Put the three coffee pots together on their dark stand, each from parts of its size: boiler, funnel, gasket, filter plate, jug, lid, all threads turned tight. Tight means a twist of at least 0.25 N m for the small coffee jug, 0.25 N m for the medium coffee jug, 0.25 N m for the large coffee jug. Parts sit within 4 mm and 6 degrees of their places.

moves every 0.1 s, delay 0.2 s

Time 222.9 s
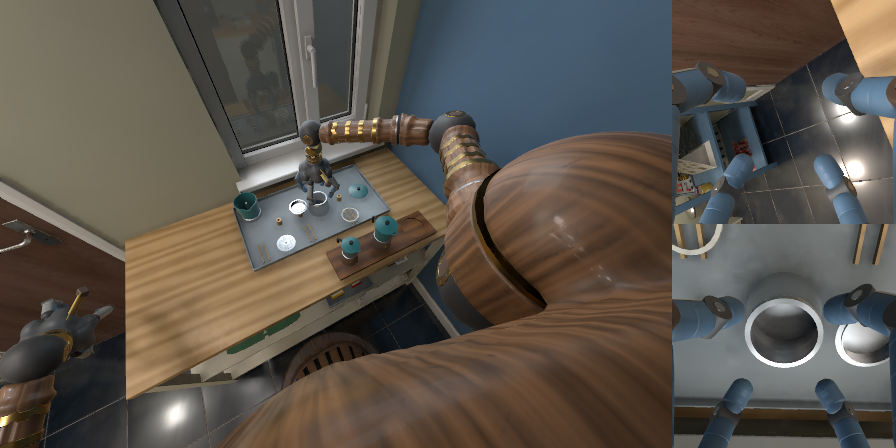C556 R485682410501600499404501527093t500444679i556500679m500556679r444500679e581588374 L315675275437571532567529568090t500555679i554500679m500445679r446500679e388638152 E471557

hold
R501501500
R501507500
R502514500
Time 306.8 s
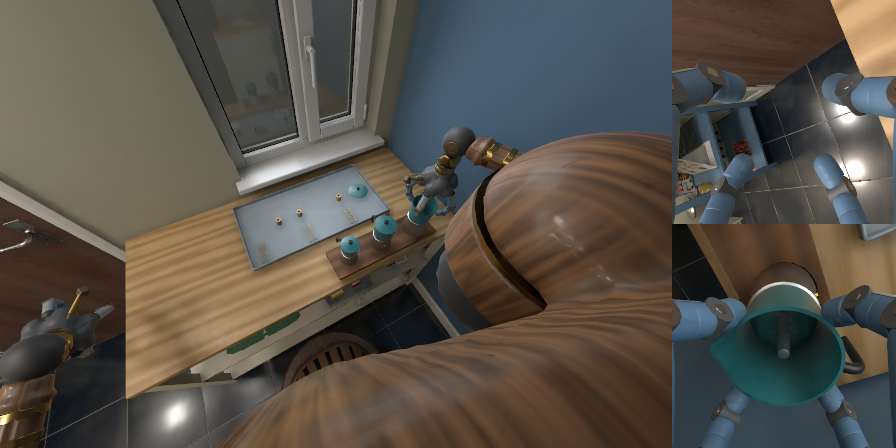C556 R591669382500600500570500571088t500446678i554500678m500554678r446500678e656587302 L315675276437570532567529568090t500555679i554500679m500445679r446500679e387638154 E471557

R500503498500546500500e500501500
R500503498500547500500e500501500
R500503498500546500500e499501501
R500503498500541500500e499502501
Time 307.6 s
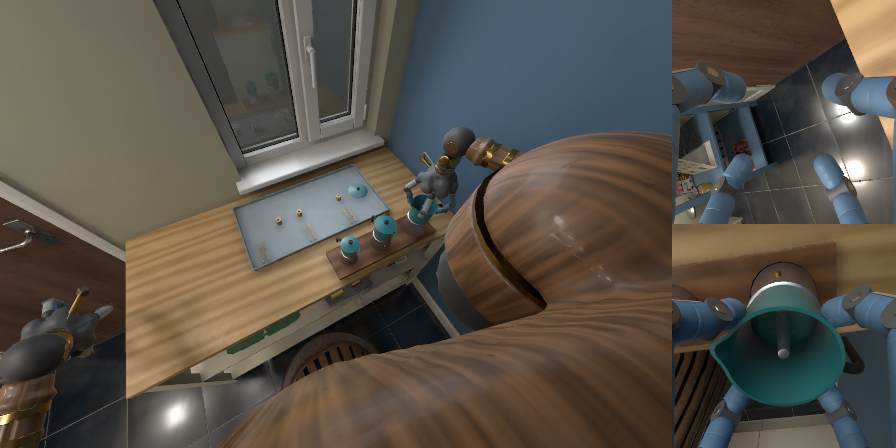C556 R591669382500600500588500453088t500446678i554500678m500554678r446500678e656588301 L315675276437570532567529568090t500555679i554500679m500445679r446500679e387639154 E471557

hold
Rt500516496i476500493m499476493r523499494
Rt500507499i489500498m499489498r511500498
R500502499t500499500i500500501m500500501r500500501
R500501499i501500500m500501500r499500500
R500500499t500499500i501500500m500501500r499500500
Rt500498499i502500499m500502499r498500499
R500499498t500496500i503500500m500503500r497500500
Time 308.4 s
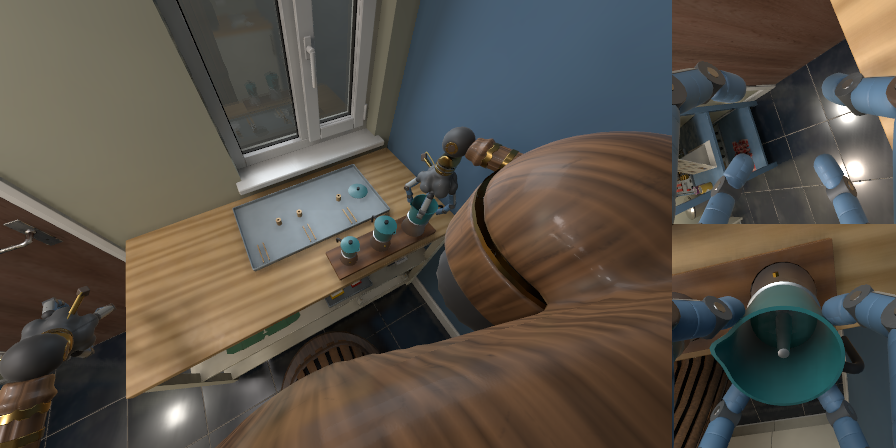C556 R591669381500600500587500450093t500444678i556500679m500556679r444500678e656588301 L315675276437570532567529568090t500555679i554500679m500445679r446500679e387638154 E471557

R500493498t500494500i506500500m500507500r494500500e501493502
R500485499t500496500m500505500
R500482499500496500500t500498500r497500500
R500485499500490500500m500501500
R499491499500483500500
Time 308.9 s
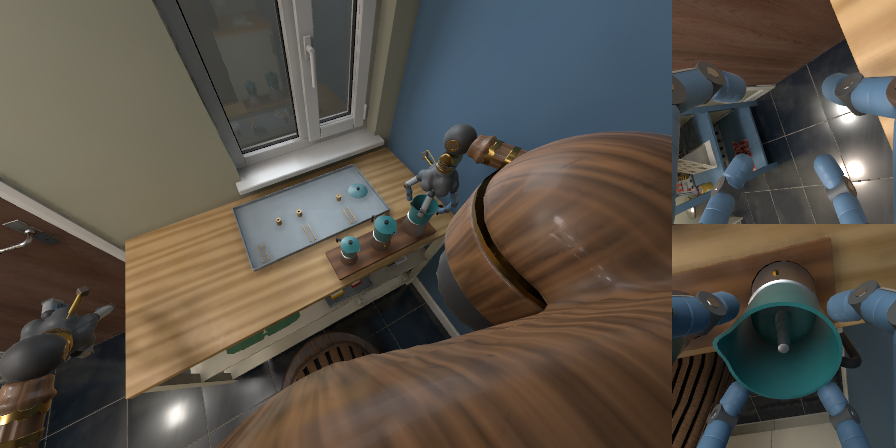C556 R591665381500600500587500451104t500438678i561500679m500561679r438500678e657584301 L315675276437570532567529568090t500555679i554500679m500445679r446500679e387638153 E471557

R500496500500476500500e500489505
R500499500500467500500e501487504
R500499499500459500500
R500499498500455500500e501487503
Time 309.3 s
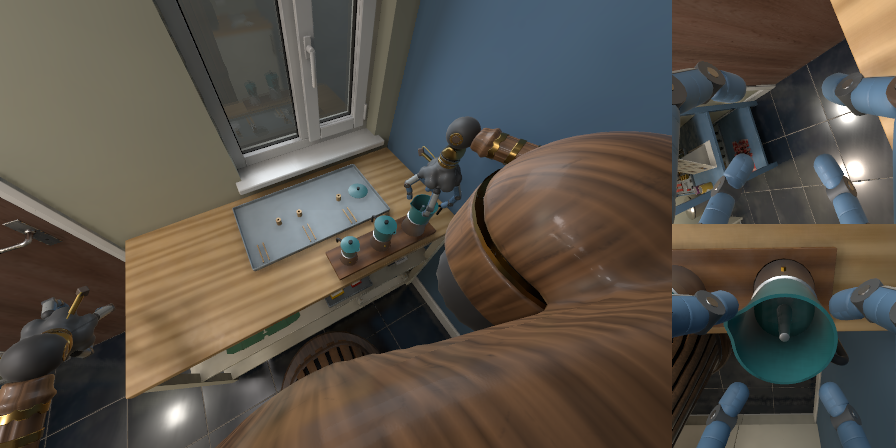C556 R591662382500600500598500480104t500438678i562500679m500562679r438500678e657580303 L315675276437570532567529568090t500555679i554500679m500445679r446500679e387638154 E471557

R500499498500453500500
R500499499500453500500e501487503
R500499499500453500500
R500499499500453500500e500487504
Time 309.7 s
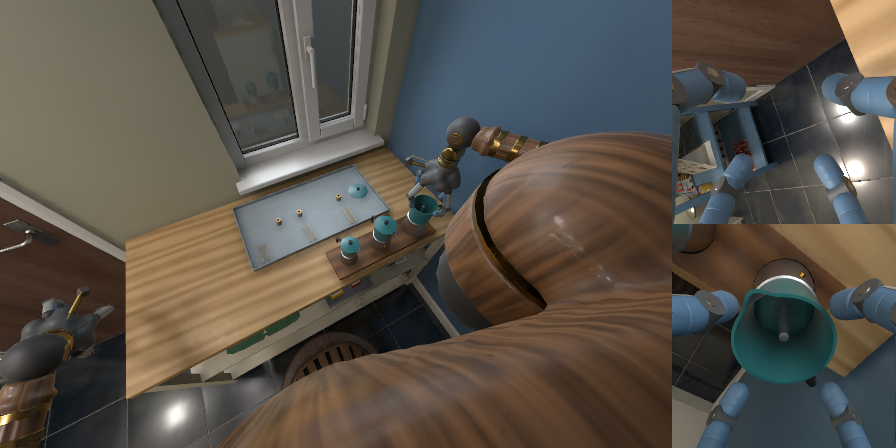C556 R591662381500600500588500548104t500438678i562500679m500562679r438500678e658574304 L315675276437570532567529568090t500555679i554500679m500445679r446500679e387638153 E471557

R500499499500454500500
R500499499500454500500
R500499499500453500500e499490504
R500500498500453500500
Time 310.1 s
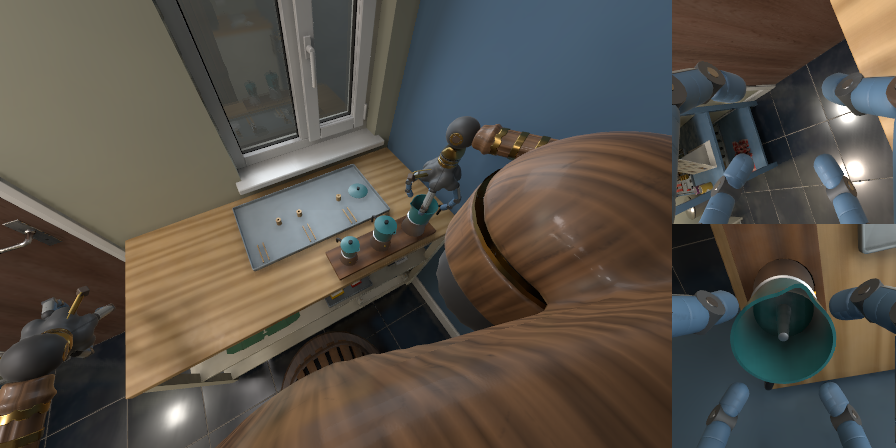C556 R591661381500600500542500591104t500438678i562500679m500562679r438500678e658570305 L315675276437570532567529568090t500555679i554500679m500445679r446500679e387638153 E471557

R500499498500453500500e499487504
R500499499500453500500
R500499499500453500500
R500499499500454500500e499492503
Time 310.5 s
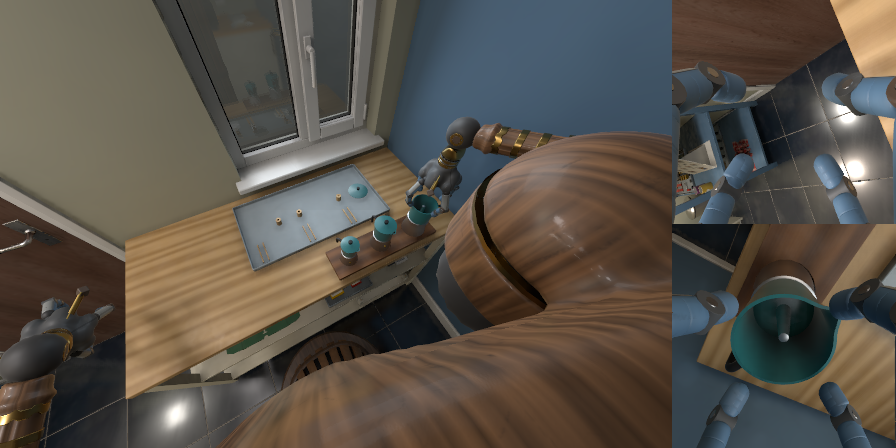C556 R591661381500600500471500596104t500438678i562500679m500562679r438500678e658565306 L315674276437570532567529568090t500555679i554500679m500445679r446500679e386638153 E471557

R500499499500454500500
R500499499500453500500e497490506
R500499499500453500500
R500499498500453500500
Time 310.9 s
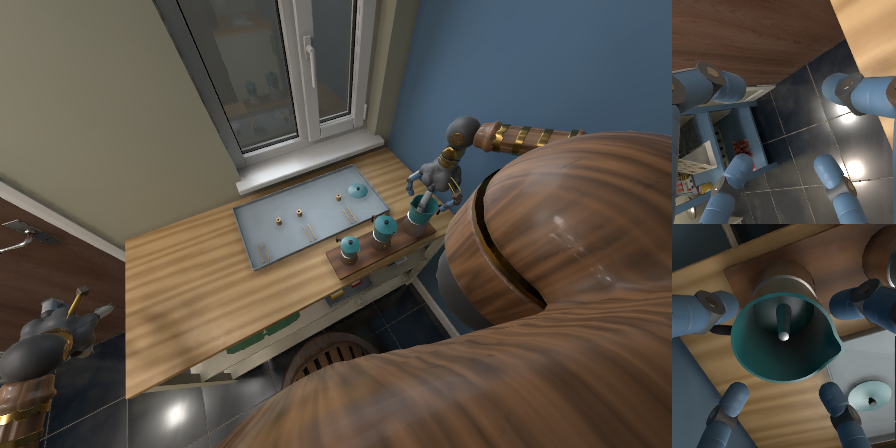C556 R591662381500600500410500545104t500438678i562500679m500562679r438500678e657560308 L315675276437570532567529568090t500555679i554500679m500445679r446500679e387638153 E471557

R500499498500453500500e498491504
R500499499500453500500
R500499499500453500500
R500499499501454500500e498493503
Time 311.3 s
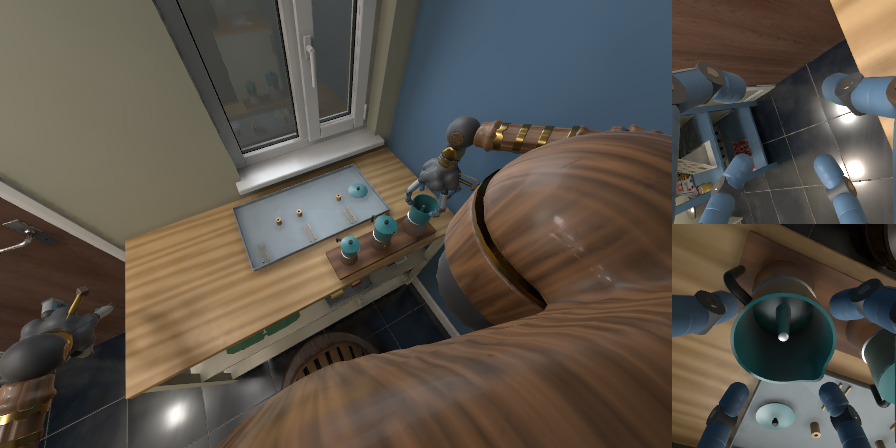C556 R591662381500600500402500482104t500438678i562500679m500562679r438500678e657557308 L315675276437570532567529568090t500555679i554500679m500445679r446500679e387638153 E471557

R501499499501459500500
R500499498500467500500
R500504498500475500500
R500512499500482500500
